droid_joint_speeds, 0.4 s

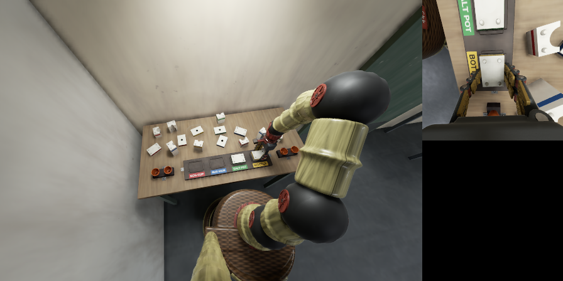R joints 15 9 38 110 1 27 61, 432 -105 878, -6 3 -100, 98 21 -6, 57. Torso joints 247. Camera 43 193 1721, 49 2 -87, 5 -100 0

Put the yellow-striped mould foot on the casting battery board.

[-0.01, -0.02, 0.04, 0.03, -0.03, -0.13, 0.03, 0.63, 0.000]
